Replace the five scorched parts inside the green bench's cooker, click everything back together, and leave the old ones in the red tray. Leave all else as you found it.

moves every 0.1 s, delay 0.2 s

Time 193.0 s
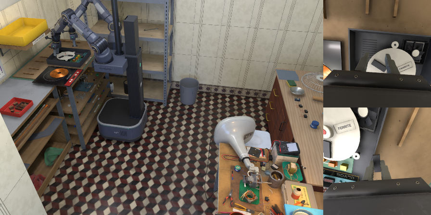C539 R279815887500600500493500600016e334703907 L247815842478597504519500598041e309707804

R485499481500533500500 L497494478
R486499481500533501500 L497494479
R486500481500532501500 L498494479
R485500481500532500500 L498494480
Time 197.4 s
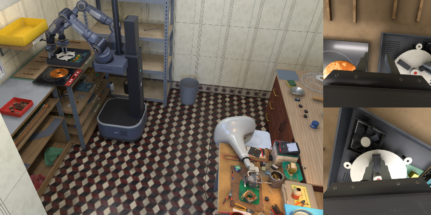C539 R262823866500600500594500533016e319713881 L243810821478597504519500598041e308703790

R501497500
hold
R501496500
hold
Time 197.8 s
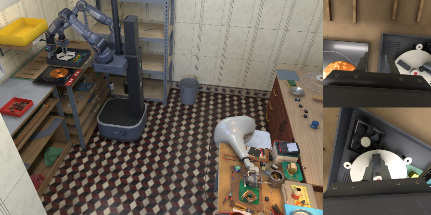C539 R262823866500600500594500533016e319712881 L243810821478598504519500598041e309702790

hold
hold
R501501500500500500510
R501502500500500500508
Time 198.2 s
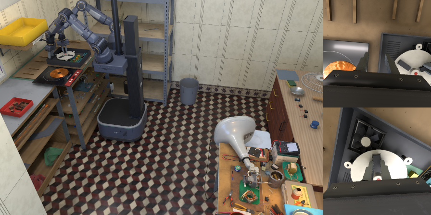C539 R262822866500600500594500533016e319712881 L243810821478598504519500598041e309702790

R501502500
hold
hold
hold
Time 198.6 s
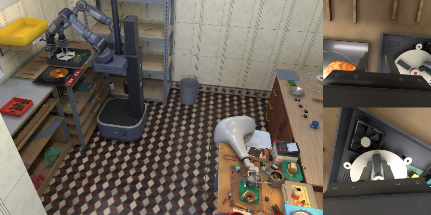C539 R262823866500600500594500533024e319712881 L243810821478598504519500598041e309702790

hold
R501498500
R501492500
R501487500
R501489500
hold
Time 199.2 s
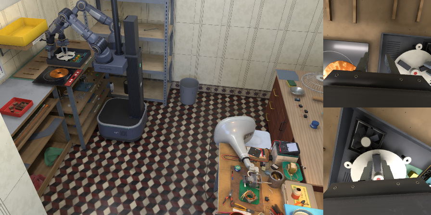C539 R261820866500600500594500533024e320711881 L243810821478598504519500598041e309702790

hold
hold
L507503488500500499539
L513507474499500497500
L519511461499500495500
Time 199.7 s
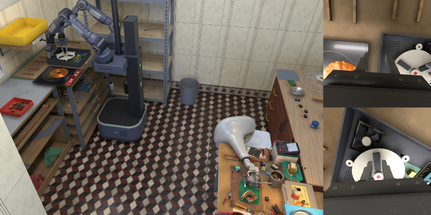C539 R262819866500600500594500533024e320710881 L243810821478598504519500598041e309702789

L523513455499500494500
L525514452499500494500
L526514451499500494500
L524514453499500494500
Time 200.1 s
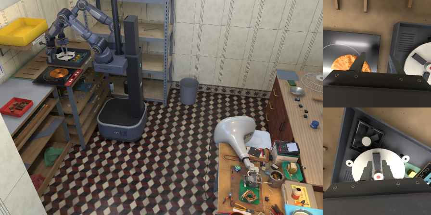C539 R262819866500600500594500533024e320711881 L252816803486599503519500598080e309700779

L525514451499500493500
L524514453498500493500
L523513455498500494500
L519510464499500495500
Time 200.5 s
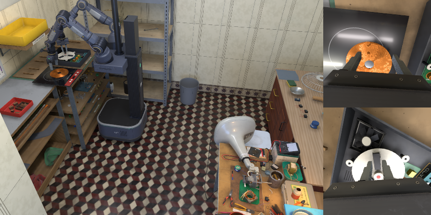C539 R262819866500600500594500533024e320711881 L261822783495600501519500598080e310700768

L514506475
L507503488
L503501496499500499500
hold
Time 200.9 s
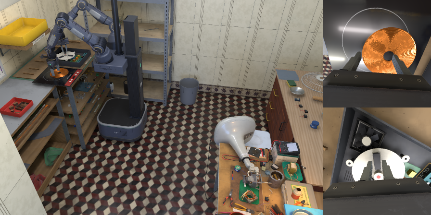C539 R262819866500600500594500533024e320711881 L267825772500600501519499598080e310701762

L501499501
hold
L501504499
L501508498
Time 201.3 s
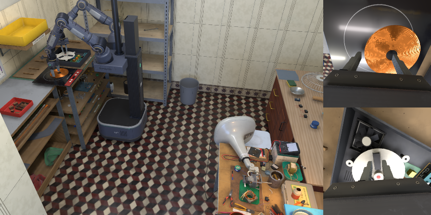C539 R261819866500600500594500533024e320711881 L267825772500600500519500598080e310701762

L501511498
L501509500
L501505501
hold
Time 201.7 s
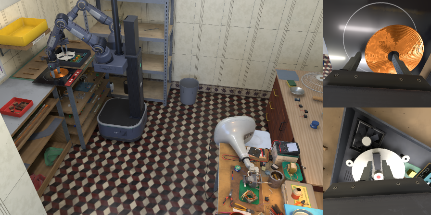C539 R261819866500600500594500533024e320711881 L267829771500600500519500598080e308704762

hold
L501499500500500501460
L501499500500500500460
L501499501500500500460
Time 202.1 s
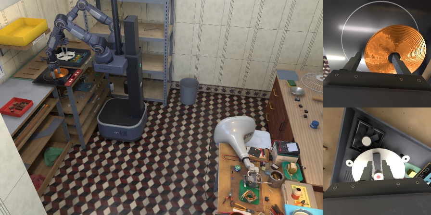C539 R262819866500600500594500533024e320711881 L267830771500600500519500598080e308704762

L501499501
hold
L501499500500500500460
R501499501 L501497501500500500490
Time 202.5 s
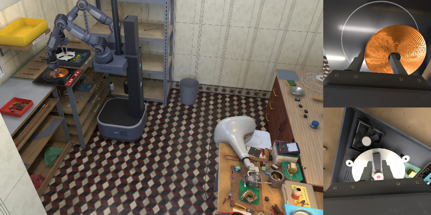C539 R261819866500600500594500533024e320711881 L267830771500600500519500598066e308704762

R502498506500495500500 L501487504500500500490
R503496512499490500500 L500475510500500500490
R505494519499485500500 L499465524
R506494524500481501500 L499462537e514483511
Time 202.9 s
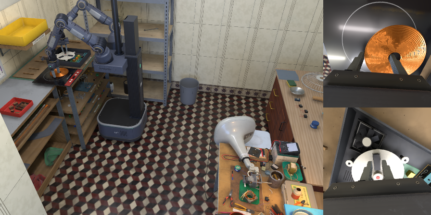C539 R262819868500600500592500539024e321710883 L267825772500600500519500598066e310701763

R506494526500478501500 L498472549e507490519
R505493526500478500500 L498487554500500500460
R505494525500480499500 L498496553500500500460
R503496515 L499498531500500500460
